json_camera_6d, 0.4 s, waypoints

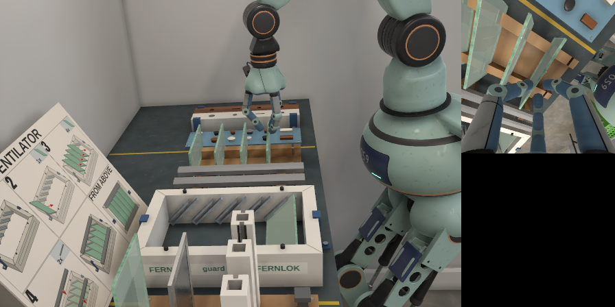R 90 -68 1210, 9 90 43, 99 -5 -12, 20, tips 0 -18 146, 15 9 147, -16 9 147. Base. Camera 586, -8 -90 -43
{"arm": {"position": [0.090, -0.068, 1.210], "rotation": [0.090, -0.434, 0.896, 0.991, -0.046, -0.122], "gripper": 0.020, "thumb": [0.000, -0.018, 0.146], "index": [0.015, 0.009, 0.147], "middle": [-0.016, 0.009, 0.147]}, "base": [0.000, 0.000, 0.000]}

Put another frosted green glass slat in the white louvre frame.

{"arm": {"position": [0.090, -0.061, 1.215], "rotation": [0.088, -0.440, 0.894, 0.992, -0.044, -0.120], "gripper": 0.021, "thumb": [0.000, -0.018, 0.146], "index": [0.015, 0.009, 0.147], "middle": [-0.016, 0.009, 0.147]}, "base": [0.000, 0.000, 0.000]}
